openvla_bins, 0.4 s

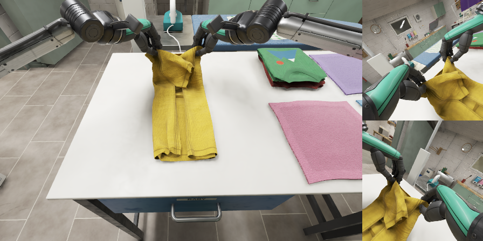R 54 -205 530, -33 41 85, -36 -89 29, 0, tips 16 49 120, 21 61 126, 4 60 126, -12 53 121, -28 55 109. L -79 -205 525, 32 40 86, -34 89 -29, 0, tips 16 -49 121, 22 -60 126, 4 -59 125, -13 -54 122, -27 -56 109. Base. Head 0 42. Camera 1282, 0 -65 -76

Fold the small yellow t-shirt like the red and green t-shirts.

128 128 118 141 125 131 0 128 128 128 128 129 129 128 128 128 128 128 128 128 128 128 129 127 118 141 132 125 0 128 128 128 127 129 127 128 129 128 128 128 128 128 128 128 128 128 128 128 128
